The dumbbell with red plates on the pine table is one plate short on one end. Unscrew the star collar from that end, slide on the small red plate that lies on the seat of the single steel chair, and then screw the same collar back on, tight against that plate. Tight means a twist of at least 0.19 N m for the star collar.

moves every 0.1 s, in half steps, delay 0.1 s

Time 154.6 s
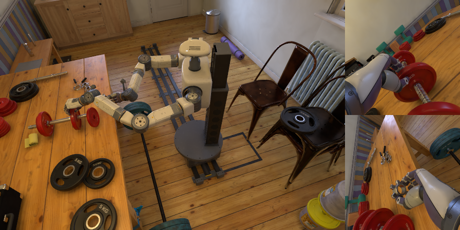C548 R371734508403511479489557581039t515526624i521577625m504584625r488576622l472578609e440707573 L334719466459591501591541500017t521464622i521430627m504434628r487437623l473445609e447713430

L521496507
L521496507
hold
L517496506
L509496504
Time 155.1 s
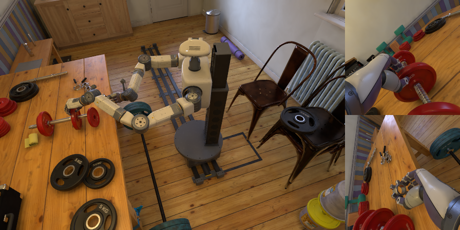C548 R371734508403511479489557581039t515526624i521577625m504584625r488576622l472578609e440707573 L335719466459591501591541500017t521464622i521430627m504434628r487437623l473445609e447713430

L501496504
L491496502500498500500r501508497
L484496500502496500500
L478496497502496500500i499525491
L476506499502496500500t499478491i499518494m500511495r500504499
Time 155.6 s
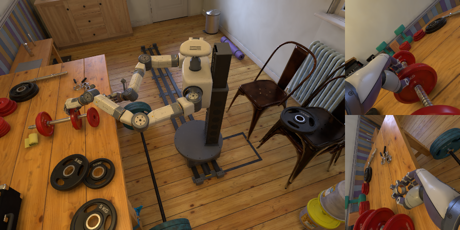C548 R372733508403511479488557581039t515526624i521577625m504584625r488576622l472578609e440707573 L333719466459591501591541501017t521467623i521433627m504437627r487440622l473445609e446712433

L478506497502494500500t499492498i499506499m500503499r500501500
L484504498502494498500t500501500i500498500m500498500r500499500l500499500
L487506495500496498500t500501500i500496500m501496500r500496500l500496500
L490508498501498496500t500502500i500494500m500494500r500495500l500494500
Lt498514501i500487499m500487499r501486499l499480501
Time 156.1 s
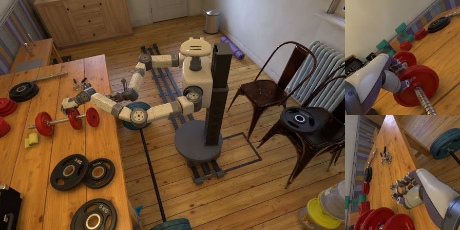C548 R372733508403510479488557581039t515526624i521577625m504584625r488576622l472578609e440707573 L329718466461592502592539505023t521472623i521431627m504436627r487438623l473444609e443710439

L498506498t496516500i500491498m500487498l499485501
L498506498498500500500t494515500i500495499m500491498r500490499l499485500
L500502498t495507500i500500499m500497499r500494500l500492500
L500498500t498498501i500501500
L502492500t500495501
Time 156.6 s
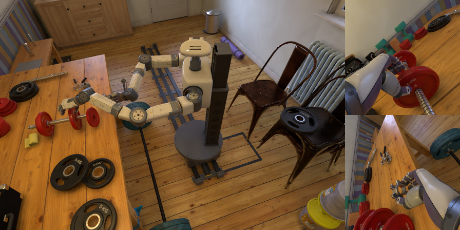C548 R372733508403511479488557581039t515526624i521577625m504584625r488576622l472578609e440707573 L328719466462593501592538505053t515490624i521421625m504422625r488423622l472422609e443710440

L500486500500500498500i500501500
L502480500501500494500
L504470501502502492500
L508464500502502490500
L516464502501502488500
